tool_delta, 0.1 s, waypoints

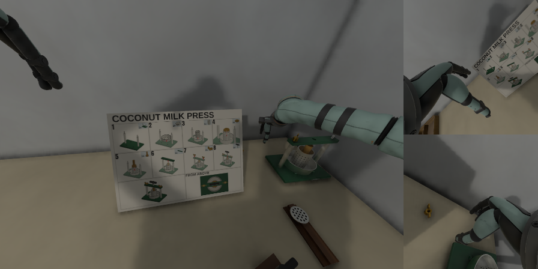R 298 338 496, 0 100 0, 15 0 99, 39, tips 13 4 105, 13 74 106, 5 37 63. L -201 60 151, 0 100 0, 20 0 -98, 81, tips 13 10 103, 18 -89 104, 3 -90 105. Base. Camera 451, 3 57 82, 100 -6 0

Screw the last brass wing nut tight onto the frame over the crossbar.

R554517560499500496501t500499500i500500500m500500500 L500500500 B500500500
